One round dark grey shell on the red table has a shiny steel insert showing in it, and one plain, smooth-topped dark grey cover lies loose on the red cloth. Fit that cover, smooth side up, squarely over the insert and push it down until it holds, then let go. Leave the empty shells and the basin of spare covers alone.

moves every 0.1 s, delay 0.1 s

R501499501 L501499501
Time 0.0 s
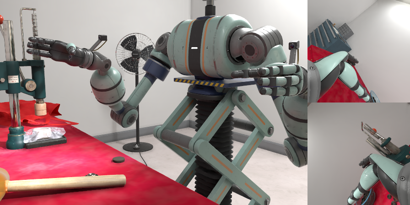C509 R429497470499497400403474502096t515488623i521606624m504606625r487607622e470565573 L546512398401500484484506599096t515512623i521394624m504394625r487393622e616575481

Lm500502500
Li498500500m500519499r500511501
Li496500500m500544485r500542494
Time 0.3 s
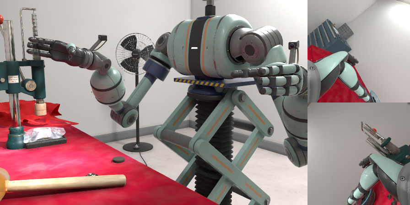C509 R429497470499497400403474502096t515488623i521606624m504606625r487607622e470565573 L546512398401500484484506599096t515512623i521394624m504394625r487393622e616575481

Li495500500m502555462r502563467
Lm502540456r503550448
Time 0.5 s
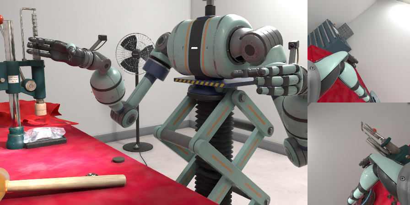C509 R429497470499497400403474502096t515488623i521606624m504606625r487607622e470565573 L546512398401500484484506599091t515512623i519394624m504417622r487410622e616575481

Li498500500r503523456
Lr501504479
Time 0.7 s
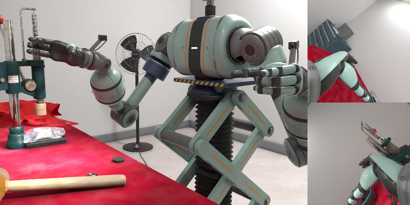C509 R429497470499497400403474502096t515488623i521606624m504606625r487607622e470565573 L546512398401500484484506599072t515512623i516396624m506455584r490460580e616575481

Lm500501494r500500492
Li499500500m500500495
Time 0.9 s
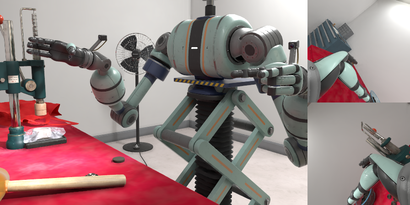C509 R429497470499497400403474502096t515488623i521606624m504606625r487607622e470565573 L546512398401500484484506599072t515512623i516395624m506457579r490461570e616575481

L496502501497501497500t500497501i500504501
L487505502493504493500t500493501i500507501
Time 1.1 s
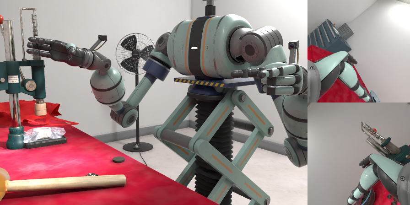C509 R429497470499497400403474502096t515488623i521606624m504606625r487607622e470565573 L546512398401500484484506599072t515512623i515395624m506457576r490460567e616575481

L480507503489506490500t500490501i500509501
L476508504488506488500t500489500i500510500
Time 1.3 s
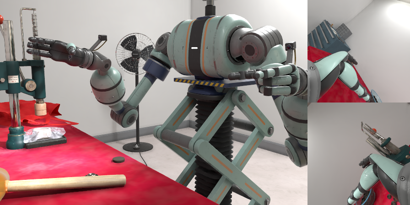C509 R429497470499497400403474502096t515488623i521606624m504606625r487607622e470565573 L543513399401504486487511598066t515509624i515399625m506457574r490460566e617575480

L475509506487506487500t500491499i500510496
L475508508487507487500t500491494i500510491
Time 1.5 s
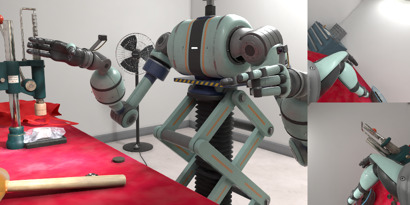C509 R429497470499497400403474502096t515488623i521606624m504606625r487607622e470565573 L538515399401512490493521598056t515502624i515406625m506457574r490460566e619573477

L476508509487507487500t500490488i500509487
L476508510487506487500t501489484i501509486
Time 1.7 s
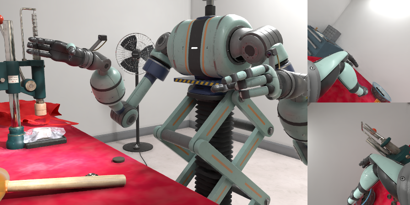C509 R429497470499497400403474502096t515488623i521606624m504606625r487607622e470565573 L532517401402520493500530595045t515495623i515414621m506457574r490460566e621572474

L477509511487506487500t500494490i500504492
L477508513487507487500t500495493i501504496
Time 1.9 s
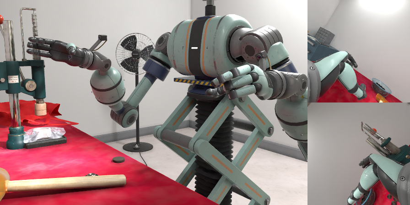C509 R429497470499497400403474502096t515488623i521606624m504606625r487607622e470565573 L527519403404529495507539592035t516488613i516420611m506457574r490460566e622570470

L477508514488507487500t499498500i500502500
L478508515488506487500t500491499i501508498m500500498r500499498
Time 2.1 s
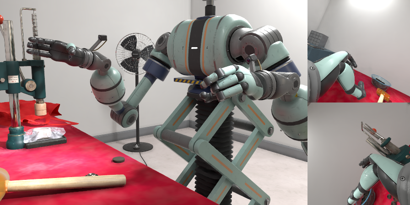C509 R429497470499497400403474502096t515488623i521606624m504606625r487607622e470565573 L522521406407538497516546587031t516485608i516422608m506457574r490460566e624568467

L478509516487506487500t500498499i500501500m501500500r500499500
L479509517487507487500t501496498i501504499m500500499r500500499
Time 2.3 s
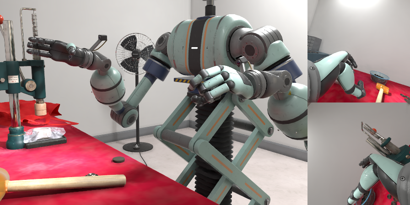C509 R429497470499497400403474502096t515488623i521606624m504606625r487607622e470565573 L517524409411546497524552582027t516482608i516425608m506456574r490460566e623566463

L479508518487507487500t500503499i499497501m500500501r500500501
L480508518487507487500
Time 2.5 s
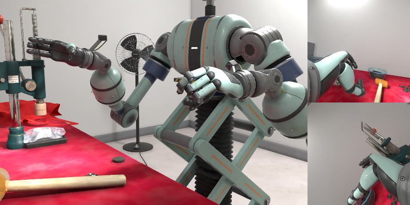C509 R429497470499497400403474502096t515488623i521606624m504606625r487607622e470565573 L511527413417556496536558573023t516480606i517427607m506457573r490460565e623564456

L481508519487507487500
L481509520488507487500t500501500i500499500
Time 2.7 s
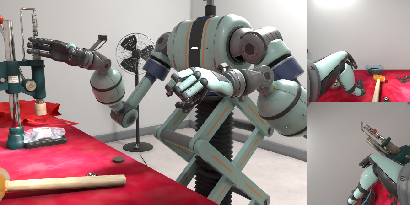C509 R429497470499497400403474502096t515488623i521606624m504606625r487607622e470565573 L508528416421561495543560568025t516481606i516425608m506457574r490460566e622563454

L481509521488506487500
L482509521487506487500
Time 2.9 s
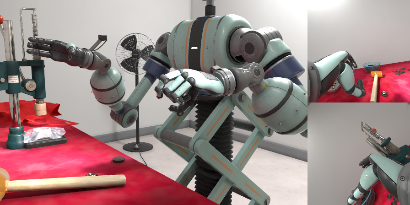C509 R429497470499497400403474502096t515488623i521606624m504606625r487607622e470565573 L503531421429570492554561558027t516482606i516424608m506457574r490459566e618560447

L483509522487507487500
L483509522487507487500
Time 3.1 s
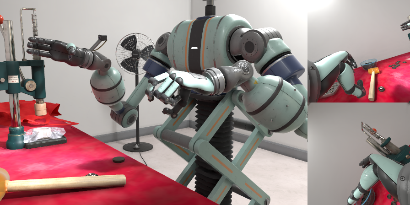C509 R429497470499497400403474502096t515488623i521606624m504606625r487607622e470565573 L500533424433574489560561552027t516482606i516424608m506457574r490459566e616559444

L483510523487507487500
L483510523487507487500
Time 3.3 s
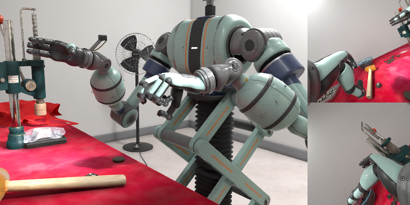C509 R429497470499497400403474502096t515488623i521606624m504606625r487607622e470565573 L496535428440579485568560543027t516482606i516424608m506457574r490459566e612557440

L484510524488507487500
L485511524488507487500
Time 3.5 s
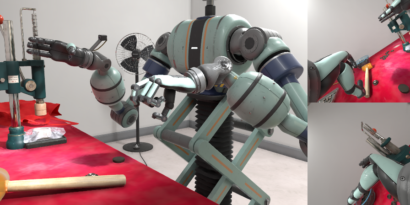C509 R429497470499497400403474502096t515488623i521606624m504606625r487607622e470565573 L492539434449583479577556532027t516482606i516424608m506457574r490459566e603556434

L485511524487507487500
L485512525487507487500
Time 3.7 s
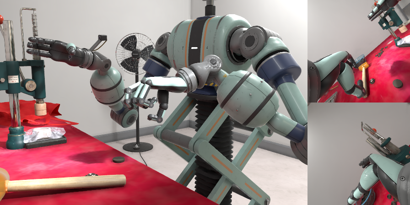C509 R429497470499497400403474502096t515488623i521606624m504606625r487607622e470565573 L490541437454585475582552526027t516482606i516424608m506457574r490459566e599556433

L485513525488507487500
L486514525488507487500
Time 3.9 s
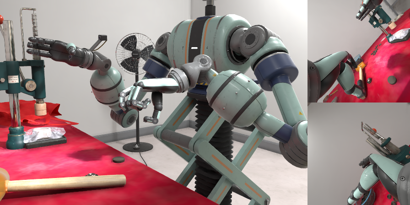C509 R429497470499497400403474502096t515488623i521606624m504606625r487607622e470565573 L487543442461586469587546517027t516482606i516424608m506457574r490459566e591556432

L487514524487507487500
L487515523487507487500
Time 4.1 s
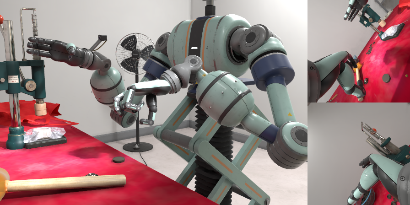C509 R429497470499497400403475502096t515488623i521606624m504606625r487607622e470565573 L484546447467587463592538509027t516482606i516424608m506457574r490459566e583557433

L488517522487507487500
L488519521487506487500
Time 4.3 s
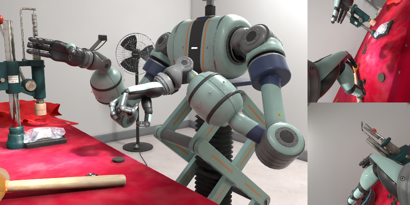C509 R429497470499497400403474502096t515488623i521606624m504606625r487607622e470565573 L481551452475585454596528499027t516482606i516424608m506457574r490459566e573557434

L490522518487506487500e472498505
L491525515488507487500e478497504
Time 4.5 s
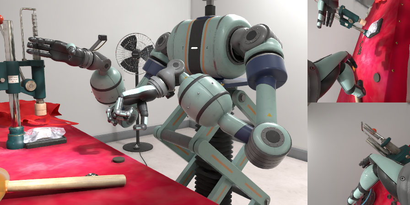C509 R429497470499497400403475502096t515488623i521606624m504606625r487607622e470565573 L479554455479584449598520494027t516482606i516424608m506457574r490459566e570557435

L493524508490506488500
L495520502492504491500
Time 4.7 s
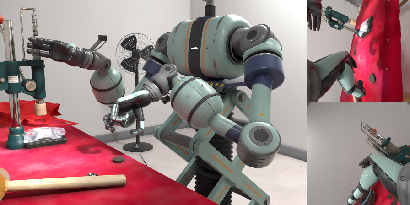C509 R429497470499497400403475502096t515488623i521606624m504606625r487607622e470565573 L477559458485580442599510488027t516482606i516424608m506457574r490459566e565557436

L498513500495503495500
L500506500
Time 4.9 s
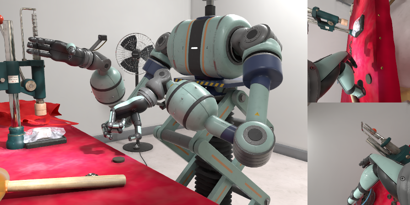C509 R429497470499497400403474502096t515488623i521606624m504606625r487607622e470565573 L476563458489578438599502484027t516482606i516424608m506457574r490459566e563557437

hold
hold
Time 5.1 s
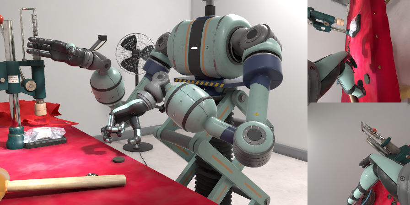C509 R429497470499497400403474502096t515488623i521606624m504606625r487607622e470565573 L475565458489577437599500483027t516482606i516424608m506457574r490459566e563557436

hold
hold
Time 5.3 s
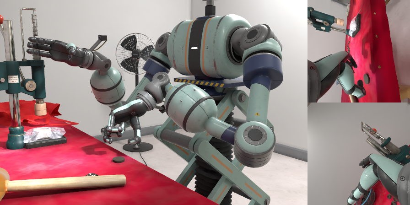C509 R429497470499497400403474502096t515488623i521606624m504606625r487607622e470565573 L476565458489577437599500483027t516482606i516424608m506457574r490459566e563557436

hold
L502499501
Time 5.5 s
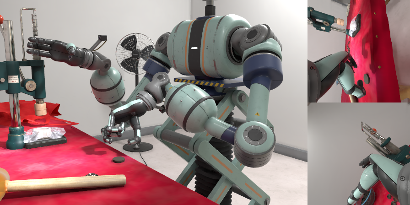C509 R429497470499497400403474502096t515488623i521606624m504606625r487607622e470565573 L475565458489577437599500483027t516482606i516424608m506457574r490459566e564557436

hold
hold
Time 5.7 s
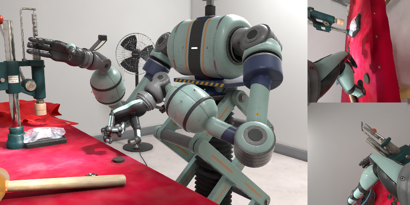C509 R429497470499497400403474502096t515488623i521606624m504606625r487607622e470565573 L476565458489577437599500483027t516482606i516424608m506457574r490459566e564557436

L501500500
L501505495
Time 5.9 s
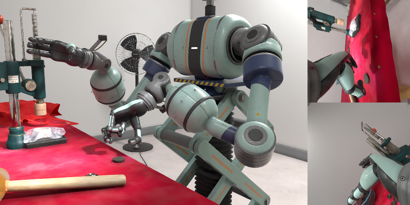C509 R429497470499497400403474502096t515488623i521606624m504606625r487607622e470565573 L476565458489577437599501483027t516482606i516424608m506457574r490459566e564557436

L501510490
L501514488
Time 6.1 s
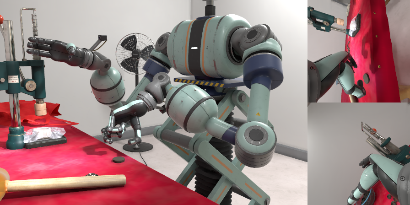C509 R429497470499497400403474502096t515488623i521606624m504606625r487607622e470565573 L476566457489577437598501483027t516482606i516424608m506457574r490459566e565557436

L501515490499500500500
L501514493
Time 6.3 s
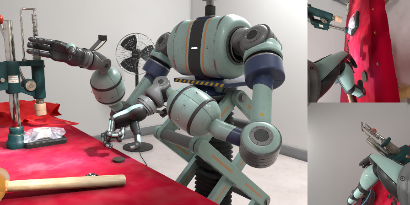C509 R429497470499497400403474502096t515488623i521606624m504606625r487607622e470565573 L476569454489577437599500483027t516482606i516424608m506457574r490459566e567557435

L501512496
L501510498
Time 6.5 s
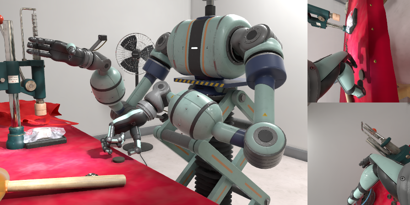C509 R429497470499497400403474502096t515488623i521606624m504606625r487607622e470565573 L476572453489576436599500483027t516482606i516424608m506457574r490459566e570557435

L501507500500500500500
hold
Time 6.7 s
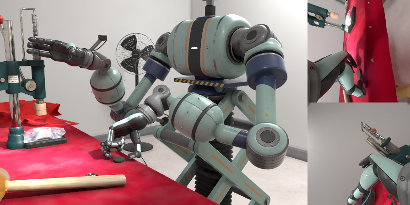C509 R429497470499497400403474502096t515488623i521606624m504606625r487607622e470565573 L476574452489576436599500483027t516482606i516424608m506457574r490459566e571557435

L501502501
hold
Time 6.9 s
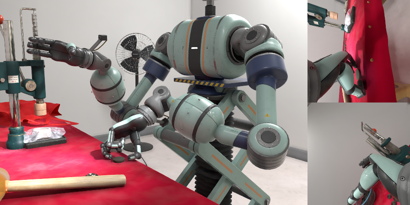C509 R429497470499497400403474502096t515488623i521606624m504606625r487607622e470565573 L476575452489576436599500483027t516482606i516424608m506457574r490459566e571558435

hold
Lt501497500i500503500
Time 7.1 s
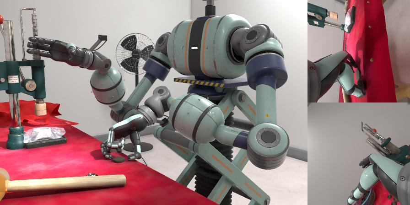C509 R429497470499497400403474502096t515488623i521606624m504606625r487607622e470565573 L476575452489576436599501483027t516482606i516424608m506457574r490459566e571558435

Lt501495500i500505500
hold
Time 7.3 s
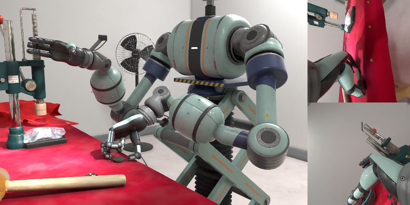C509 R429497470499497400403474502096t515488623i521606624m504606625r487607622e470565573 L476575452489576436599501483027t515482606i516424608m506457574r490459566e571558435

Li501505500
Li501505500
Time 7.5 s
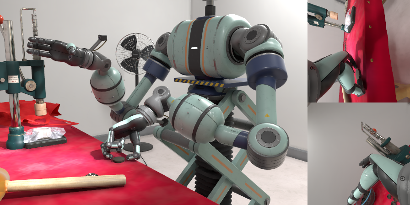C509 R429497470499497400403474502096t515488623i521606624m504606625r487607622e470565573 L476575452489576436599501483022t516478606i516427608m506457574r490459566e571558435

Lt501499500i501505500
Lt501499500i501505500
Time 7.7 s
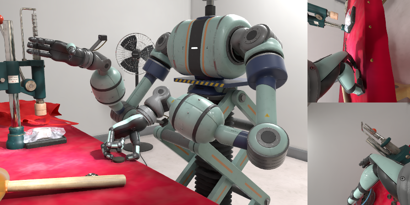C509 R429497470499497400403474502096t515488623i521606624m504606625r487607622e470565573 L476575452488576436599501483019t516477606i517429607m506457574r490459566e571558435

Lt501497500i500505500
Lt501496500
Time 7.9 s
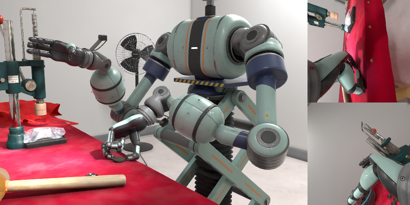C509 R429497470499497400403474502096t515488623i521606624m504606625r487607622e470565573 L476575452488576436599501483018t516477606i517431607m506457574r490459566e571558435

Lt501500500i500501500
Lt501498499i501503499m500500499r500500499
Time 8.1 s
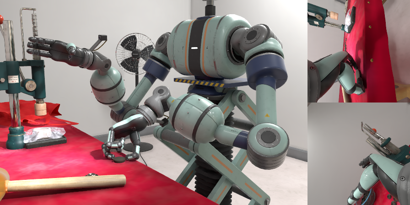C509 R429497470499497400403474502096t515488623i521606624m504606625r487607622e470565573 L476575452488576436599501483017t516476606i517432608m506457574r490459566e571558435

Lt501495498i501506497m500500497r500500497
Lt501493498i501508497
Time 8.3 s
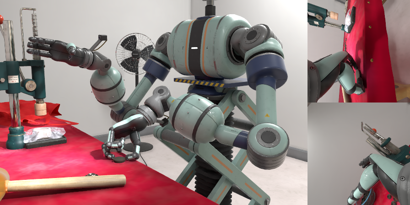C509 R429497470499497400403474502096t515488623i521606624m504606625r487607622e470565573 L476575452489576436599501483017t516476606i517432607m506457574r490459566e571558435

Lm500500497r500500497
L500497499t501493498m500500497r500500497
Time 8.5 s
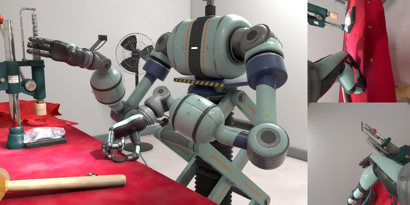C509 R429497470499497400403474502096t515488623i521606624m504606625r487607622e470565573 L476575452489576436599501483017t516476606i517431607m506456571r490459564e571558435

L499489496m500500497
L495481488500499500500t500494498i501508498m500500497r500500497
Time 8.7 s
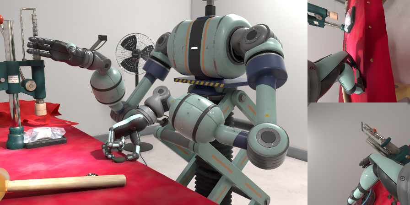C509 R429497470499497400403474502096t515488623i521606624m504606625r487607622e470565573 L476574451489576436599500483017t517476607i517432607m506456569r490459562e571557435

L491478479500497500500t500496499i501505499m500500497
L487480468500496500500t500497499i501504499m500500497r500499497
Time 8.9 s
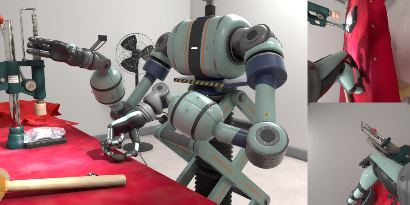C509 R429497470499497400403474502096t515488623i521606624m504606625r487607622e470565573 L474570448490577436599500484017t517476607i517432608m506456567r490459560e569555433

L483485459500496500500m500499498
L481491457500496500500r500499499
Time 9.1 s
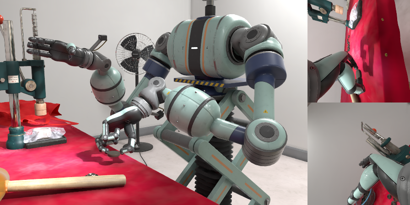C509 R429497470499497400403474502096t515488623i521606624m504606625r487607622e470565573 L472567443491576436599500486017t517476607i517432608m506456566r490459559e568553432

L483496460500497500500t500496498i501505498r500499499e491486491
L486500467500497500500m500500499
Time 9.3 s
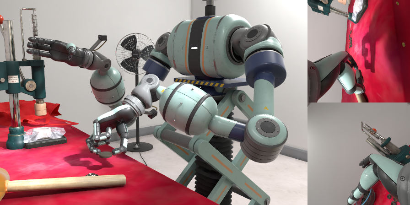C509 R429497470499497400403474502096t515488623i521606624m504606625r487607622e470565573 L468565434493577436599500489017t517476607i518432608m506456565r490458558e566551430

L490503475i500505498
L494503485i500506498r500499499
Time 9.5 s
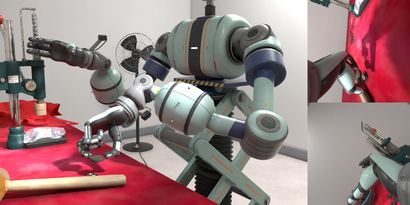C509 R429497470499497400403474502096t515488623i521606624m504606625r487607622e470565573 L465565426495577436600499492017t517476607i518432608m506455565r490458557e566548428

L498501493t500497498i500504498
Lr500500501
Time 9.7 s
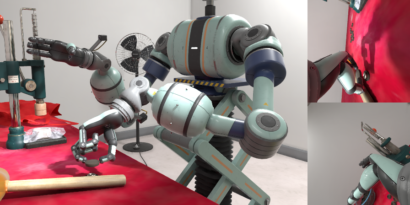C509 R429497470499497400403475502096t515488623i521606624m504606625r487607622e470565573 L463566422495577436600499492017t517476607i517432608m506456564r490457557e565547427

L501499501m500500501
Lt499498499
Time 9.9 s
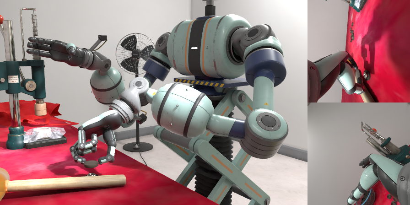C509 R429497470499497400403474502096t515488623i521606624m504606625r487607622e470565573 L463566422495577436600500492017t517476607i517431608m506456564r490457557e565547427

hold
hold
